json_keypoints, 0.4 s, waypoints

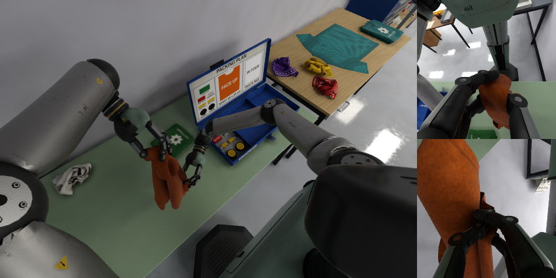R 443 -6 235, -50 85 -17, -86 -51 1, 0, tips 0 -1 144, 23 -12 140, 0 16 149, -23 -6 142. L 446 44 585, -71 -24 -67, -1 95 -33, 0, tips 0 0 141, 23 12 140, 0 -11 151, -23 12 140. Base. Camera 191 115 1053, 38 -36 -85, -65 -76 3
{"right": {"points": [503.5, -107.7, 255.6, 451.8, -1.0, 234.8, 434.6, -11.1, 235.0], "thumb": [0.0, -0.8, 144.4], "index": [23.0, -11.8, 140.2], "middle": [0.0, 15.8, 149.2], "ring": [-23.0, -5.9, 142.0]}, "left": {"points": [531.0, 72.3, 664.9, 446.3, 53.3, 581.5, 446.4, 34.4, 588.0], "thumb": [0.0, 0.4, 140.9], "index": [23.0, 12.1, 140.4], "middle": [0.0, -11.1, 150.7], "ring": [-23.0, 11.5, 140.5]}, "base": [0.0, 0.0, 0.000]}

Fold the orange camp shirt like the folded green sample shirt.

{"right": {"points": [495.4, -130.1, 272.3, 450.6, -22.7, 241.5, 432.8, -31.9, 241.6], "thumb": [0.0, 21.7, 129.6], "index": [23.0, -11.6, 140.2], "middle": [0.0, -7.8, 139.4], "ring": [-23.0, -8.5, 140.8]}, "left": {"points": [525.1, 93.1, 660.8, 444.4, 65.6, 575.7, 446.7, 46.7, 582.0], "thumb": [0.0, -14.1, 131.7], "index": [23.0, 12.7, 140.0], "middle": [0.0, 13.8, 139.5], "ring": [-23.0, 12.8, 139.6]}, "base": [-0.1, -0.1, 0.000]}
